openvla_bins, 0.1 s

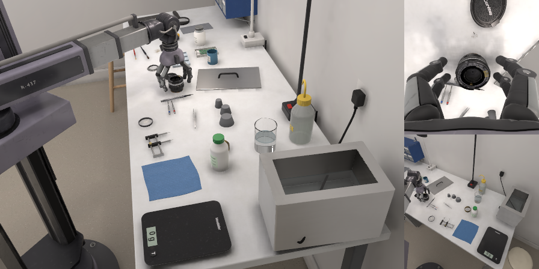R -109 -211 1606, 7 78 62, 85 -37 37, 90, tips 18 -53 147, 18 53 147, -18 53 147, -18 -53 147. Camera 854, -7 -78 -62

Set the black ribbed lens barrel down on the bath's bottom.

129 128 128 128 128 128 170 128 133 128 128 125 128 128 125 128 128 131 128
